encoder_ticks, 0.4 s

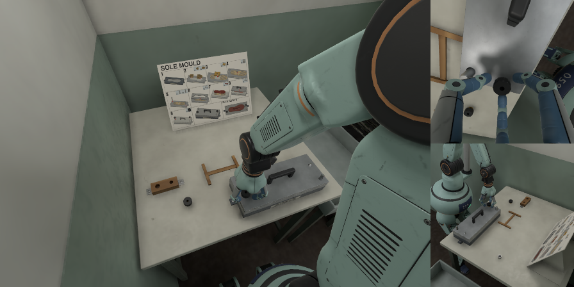R joints 0 6 141 0 25 -169, 284 -2 934, 1 0 -100, -98 20 -1, 44, tips 0 -30 146, 26 15 147, -26 15 146. Torso joints 279. Base. Head -19 50. Camera 46 185 1526, 61 -21 -76, -32 -95 0
2052,2114,3654,2047,2333,130,44,0,-30,146,26,15,147,-26,15,146,279,0,0,2048,1836,2614

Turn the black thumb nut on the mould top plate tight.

2050,2108,3651,2046,2342,170,11,0,-17,146,14,8,147,-16,9,146,279,0,0,2048,1836,2614
